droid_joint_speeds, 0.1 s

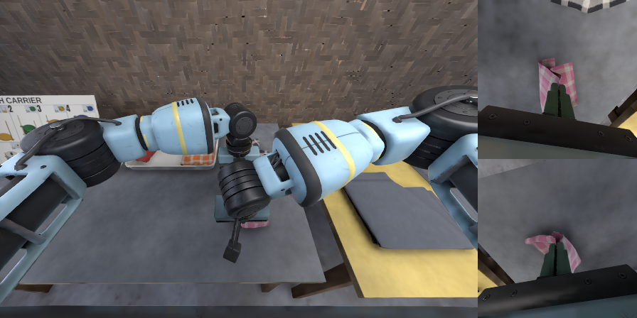R joints 125 13 -104 121 79 -79 107, 379 -5 889, 19 0 -98, -3 100 0, 2. L joints 115 9 -93 79 97 -89 -109, 500 -1 890, -16 -1 -99, 3 -100 0, 2. Torso joints 401. Base. Head 0 46. Camera 197 0 1307, 70 0 -72, 0 -100 0

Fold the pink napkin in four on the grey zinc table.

[-0.01, -0.01, -0.01, 0.02, -0.02, 0.00, 0.03, 1.00, -0.01, 0.01, 0.00, 0.04, -0.01, 0.01, 0.03, 1.00, 0.000, 0.000, 0.000, 0.00, 0.00, 0.00]
